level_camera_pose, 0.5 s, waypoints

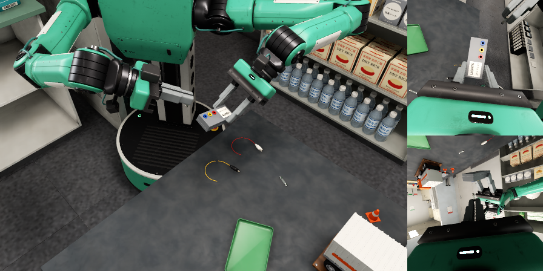R -37 498 560, 90 42 10, -13 5 99, 4. L 52 578 600, -66 66 -36, -64 -23 74, 39. Camera 779, 0 74 67, 100 0 0
R491624390590542510487505599004 L513644400434566464436477574039

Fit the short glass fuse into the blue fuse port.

R497626390593537506494501600000 L513644400434566463436477574030
